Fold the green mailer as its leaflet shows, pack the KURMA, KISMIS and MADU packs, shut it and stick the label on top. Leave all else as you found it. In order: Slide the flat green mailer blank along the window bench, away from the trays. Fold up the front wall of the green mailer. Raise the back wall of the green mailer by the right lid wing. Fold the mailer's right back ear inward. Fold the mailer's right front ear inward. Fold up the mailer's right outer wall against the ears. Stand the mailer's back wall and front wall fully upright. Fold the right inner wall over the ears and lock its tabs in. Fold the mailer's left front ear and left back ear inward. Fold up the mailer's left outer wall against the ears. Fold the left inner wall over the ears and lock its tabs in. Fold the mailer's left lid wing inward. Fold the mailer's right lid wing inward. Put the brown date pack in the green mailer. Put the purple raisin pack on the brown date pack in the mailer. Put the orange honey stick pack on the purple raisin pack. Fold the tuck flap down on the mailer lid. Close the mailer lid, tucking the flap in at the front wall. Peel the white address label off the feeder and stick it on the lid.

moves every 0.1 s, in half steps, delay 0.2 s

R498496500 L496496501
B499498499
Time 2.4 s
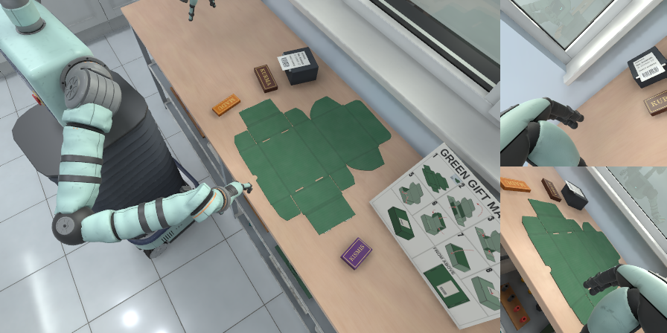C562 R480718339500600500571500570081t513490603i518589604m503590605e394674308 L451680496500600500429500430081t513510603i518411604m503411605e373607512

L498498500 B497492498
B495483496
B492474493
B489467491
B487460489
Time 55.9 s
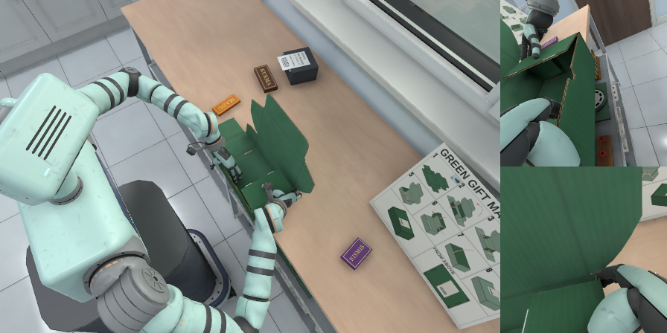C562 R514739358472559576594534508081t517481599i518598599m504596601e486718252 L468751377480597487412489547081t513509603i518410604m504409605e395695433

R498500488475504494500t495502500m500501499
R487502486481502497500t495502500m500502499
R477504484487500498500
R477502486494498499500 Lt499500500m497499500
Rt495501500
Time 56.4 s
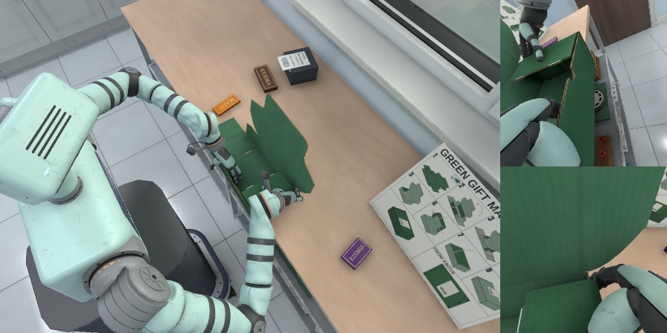C562 R515740355478577559596529497081t516481599i518597600m503597601e490717258 L468751377480597486413489547081t514509603i518410604m504409604e395695433

hold
R496500499 Lm497498500
Rt496501500i499496501
Ri499495502
Rt497500501i498495502 Lm496497501
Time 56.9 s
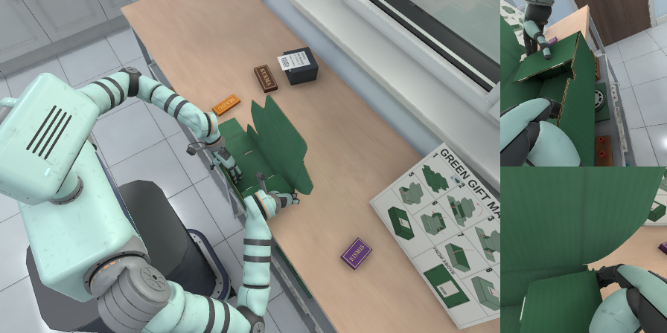C562 R512741354478579557596529497081t515481598i519600598m503598600e489717257 L468751377480597486413489547081t514509603i518410604m504409604e395695433

Rt498500501i499497501
Rt498506503i499494503m500498501
Rt498512504i499491504m500496501
Rt498518505i499487505m500494502 Lt499499500
Rt498515504 Lm496496499
Rt498510502i499489504
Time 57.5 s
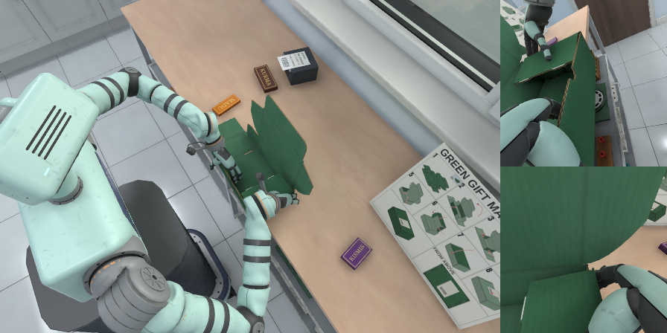C562 R512741353478579557596529497081t515484600i519600598m503596601e489717257 L467751377480597486413489547081t514509603i518410604m504409605e395695433

Rt498504501i498491504m501500500 Lt499500500
Rt498501500i498493503m500502499 Lm496496499
Rt498499500i499494503 L500480500t499503499i500496498m496493498
Rt496495498i499496501m500504498 L500442500t500502499m497493497
Rt496492497i499500500m500505499 L504416497m501498499
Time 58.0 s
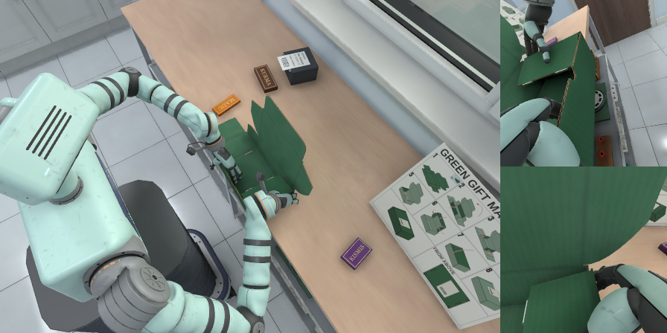C562 R512741353478579557596529497081t515491602i519598599m504592602e489717257 L468751377480597486413489547081t513508603i518410604m503408604e395695433

Rt497492497i500502499m500505499 L507410495t500503499i500497498m503502500
Rt496493497i500503499m500503499 L511426492496492501500t500504499i500497498
Rt496496497i500501499 L517456491489480498500t500504499i500497498
Rt495498498 L523478490485472497500t500503499i500497498m501501500
Rt498499499 L526486487485470497500i500497498
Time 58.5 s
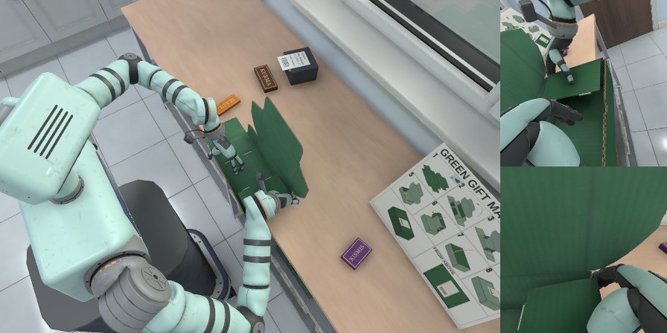C562 R512741353478579557596529497081t514480599i518598599m503598600e489717257 L469732376479597485411488545081t513512601i518409604m502404602e399684437

Rt500500499 L528490487485468497500
Rt500502500m500499500 L530492487485468495500
Rt500508504i500496502m500497501 L530492485485470495500
Rt500515506i500492503m500495501 L530492485485470495500
Rt500520507i500488504m500493502 L528494485485468495500
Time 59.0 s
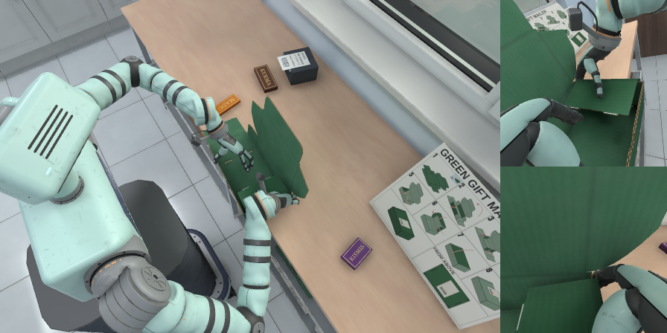C562 R512741353478579557596529497081t513478597i518598599m503599600e489717257 L478728373490594467402496519081t513515601i518410604m503405602e399687435

Rt500498499i500504498m500503499 L528498485485468495500
Rt500492497i500506498m500505499 L529500483485470495500
R498498500t499489496i500508497 L531504480485470495500
Rt498493497i500503499 L531506478485468495500
Rt497496498i500499500 L531510478485468497500
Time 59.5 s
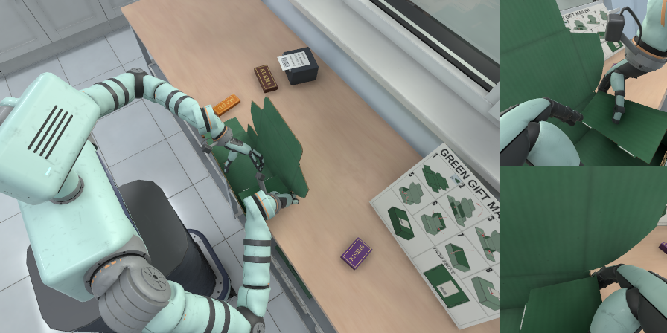C562 R512741353478579557596529497081t515484600i518596599m503597600e489717257 L487727368506588453401500489081t513515601i518410604m503405602e401696430

Rt497498499 L529512479487470496500
Rt497500499i500499500 L525512479487470494500
Rt497501500 L522526484487474494500
Rt498502500 L518542487491480495500i500497498
R495496497507502507500t498502500 L510544488496488499500i500497498
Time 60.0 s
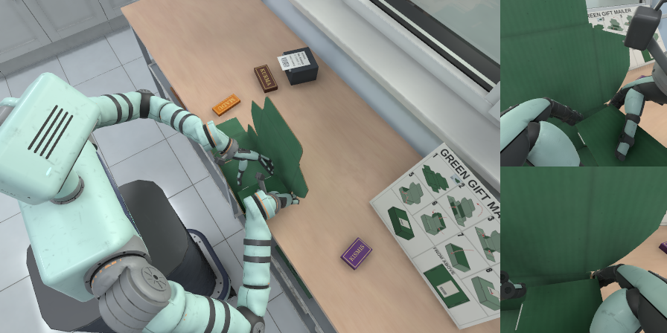C562 R512741354478579557596529497081t514476596i518598599m503599600e489717257 L496730362524580445408500460081t513515601i518409604m503405602e404709419

R492492489517504517500t499502501 L505538491i500497498
R489490486522506522500t501502501 L505534491
R489490486523508526500t502501501 L504530487
R491492485525508526500t501501501 L507526484
R491492485525506526500 L509524480m499500501
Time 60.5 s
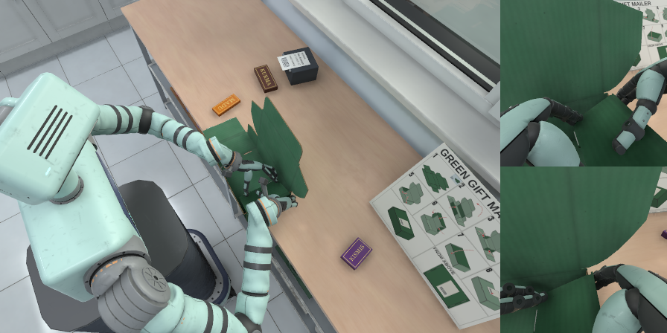C562 R510740352471570566592540498081t512479597i518598598m503599600e487718253 L500741359531577444413500451081t513515601i518410604m504405602e402717410

R491492485521502529500t499501501 L510520478i500496498
R491492485518500531500i498497502 L514514473t500498501
R494492487514498534500i497495503 L511508480m500498499
R496494489515494536500i497492505 L505502491
R497496494513494526500i498493504 L503498493t502499501
